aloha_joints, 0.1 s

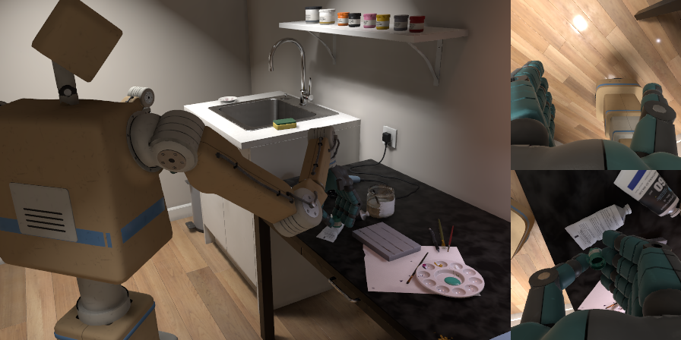R joints 29 37 82 27 -108 51, 553 -482 828, 3 -16 -99, 63 -76 15, 17, tips 0 -22 179, 43 21 183, 14 21 183, -14 21 183, -43 21 183. L joints 54 16 65 18 -116 100, 655 242 907, 0 0 -100, 0 -100 0, 156, tips 0 97 180, 43 -93 183, 14 -93 183, -14 -93 183, -43 -93 183. Torso joints 490. Camera -755 -709 1525, 87 33 -37, 33 -94 -5
[0.947, 0.278, 1.138, 0.319, -2.029, 1.743, 1.00, 0.000, 0.097, 0.180, 0.043, -0.093, 0.183, 0.014, -0.093, 0.183, -0.014, -0.093, 0.183, -0.043, -0.093, 0.183, 0.513, 0.654, 1.428, 0.475, -1.890, 0.896, 0.11, 0.000, -0.022, 0.179, 0.043, 0.021, 0.183, 0.014, 0.021, 0.183, -0.014, 0.021, 0.183, -0.043, 0.021, 0.183, 0.490]

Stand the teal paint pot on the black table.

[0.947, 0.278, 1.139, 0.319, -2.029, 1.744, 1.00, 0.000, 0.097, 0.180, 0.043, -0.093, 0.183, 0.014, -0.093, 0.183, -0.014, -0.093, 0.183, -0.043, -0.093, 0.183, 0.539, 0.572, 1.449, 0.440, -1.910, 0.902, 0.02, 0.000, -0.014, 0.176, 0.043, 0.017, 0.182, 0.014, 0.017, 0.182, -0.014, 0.017, 0.182, -0.043, 0.017, 0.182, 0.490]
